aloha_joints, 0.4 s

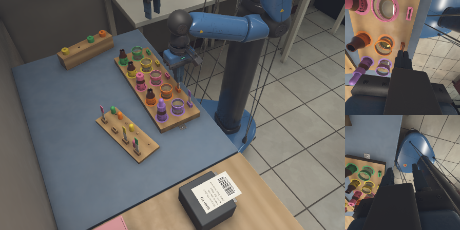R joints -11 -26 138 0 -112 69, 261 -180 144, 0 0 -100, -84 -54 0, 46. L joints -9 -24 128 0 -103 -72, 280 184 94, 0 0 -100, -99 -16 0, 1. Torso joints 801. Base. Camera 555 880 792, -22 -60 -77, -94 34 0
[-0.152, -0.424, 2.233, 0.003, -1.805, -1.255, 0.01, -0.197, -0.450, 2.407, 0.000, -1.957, 1.196, 0.49, 0.801, 0.000, 0.000, 0.000]

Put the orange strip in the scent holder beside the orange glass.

[-0.152, -0.426, 2.218, 0.003, -1.789, -1.256, 0.00, -0.197, -0.449, 2.407, 0.000, -1.957, 1.196, 0.49, 0.801, 0.000, 0.000, 0.000]
